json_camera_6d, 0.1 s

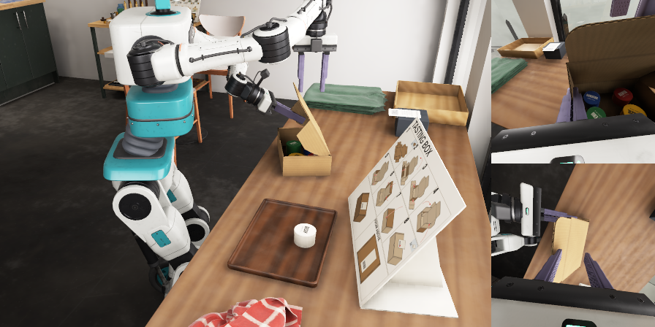R 209 -241 1384, 1 89 46, 100 -2 2, 57. L 194 -156 1531, 87 41 25, 5 45 -89, 2. Base. Camera 685, -1 -88 -47
{"right": {"position": [0.209, -0.241, 1.384], "rotation": [-0.023, -0.463, 0.886, 1.000, -0.017, 0.017], "gripper": 0.057}, "left": {"position": [0.194, -0.156, 1.531], "rotation": [0.482, -0.794, -0.370, 0.048, 0.445, -0.894], "gripper": 0.002}, "base": [0.000, 0.000, 0.000]}

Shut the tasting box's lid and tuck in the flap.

{"right": {"position": [0.195, -0.228, 1.392], "rotation": [-0.022, -0.465, 0.885, 1.000, -0.022, 0.013], "gripper": 0.057}, "left": {"position": [0.194, -0.155, 1.532], "rotation": [0.489, -0.790, -0.369, 0.050, 0.448, -0.892], "gripper": 0.000}, "base": [0.000, 0.000, 0.000]}
